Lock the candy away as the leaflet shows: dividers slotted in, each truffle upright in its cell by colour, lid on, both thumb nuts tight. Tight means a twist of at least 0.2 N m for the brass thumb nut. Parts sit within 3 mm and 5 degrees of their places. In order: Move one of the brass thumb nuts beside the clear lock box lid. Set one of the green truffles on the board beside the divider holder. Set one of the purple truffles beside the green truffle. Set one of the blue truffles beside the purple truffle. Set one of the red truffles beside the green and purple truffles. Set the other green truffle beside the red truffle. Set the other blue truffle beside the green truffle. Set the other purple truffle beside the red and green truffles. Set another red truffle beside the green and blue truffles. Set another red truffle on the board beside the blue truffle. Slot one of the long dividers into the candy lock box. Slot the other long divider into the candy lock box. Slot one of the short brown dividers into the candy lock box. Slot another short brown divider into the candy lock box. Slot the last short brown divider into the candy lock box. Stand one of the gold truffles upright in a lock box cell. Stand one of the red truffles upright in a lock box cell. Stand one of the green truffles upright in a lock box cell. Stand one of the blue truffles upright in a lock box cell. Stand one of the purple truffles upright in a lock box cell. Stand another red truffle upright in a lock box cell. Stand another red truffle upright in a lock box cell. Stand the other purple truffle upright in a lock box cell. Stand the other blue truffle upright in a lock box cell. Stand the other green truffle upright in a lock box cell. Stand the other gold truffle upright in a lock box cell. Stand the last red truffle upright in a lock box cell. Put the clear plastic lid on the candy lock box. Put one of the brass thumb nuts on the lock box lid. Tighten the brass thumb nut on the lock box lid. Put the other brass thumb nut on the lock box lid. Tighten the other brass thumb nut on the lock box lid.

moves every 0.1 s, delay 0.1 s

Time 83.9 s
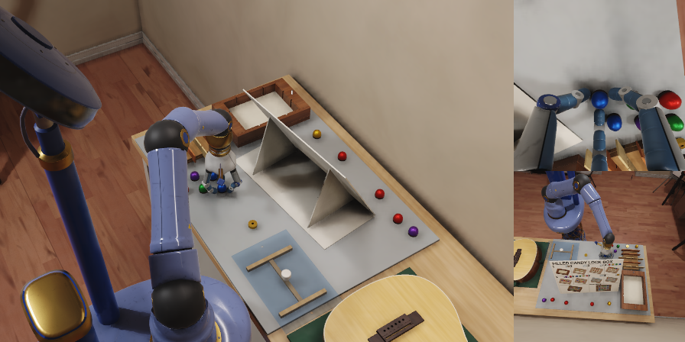C547 R475853562500600500411500545035t500475647i522513647m478513646e452743499

hold
Rm501500500
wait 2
R501486499t500502500i498499500m501499500
R504471496
R512465487501501499500
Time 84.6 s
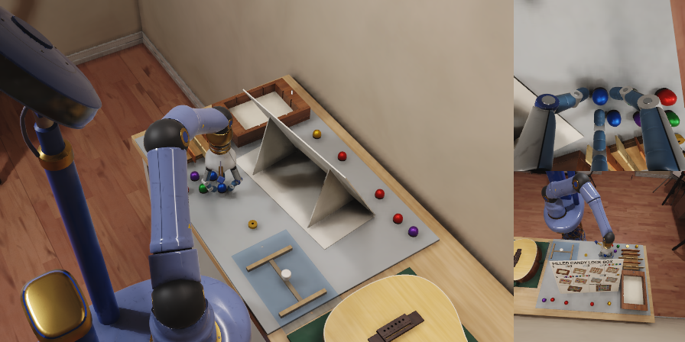C547 R475848562500600500411500545035t500475647i522513647m478513647e452742498

R522467477501502499500
R530478469501504499500
R535490464501504499500e510478481
R537496463501504499500e511482484
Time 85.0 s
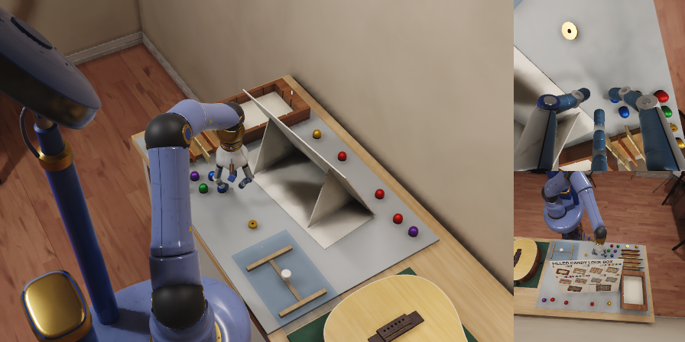C547 R486837551501600503413500549033t500476647i521512647m478512647e455730489

R536499463501505499500e514484484
R537500462501505499500e516486485
R537500462501504499500e516488485
R536500462501504499500
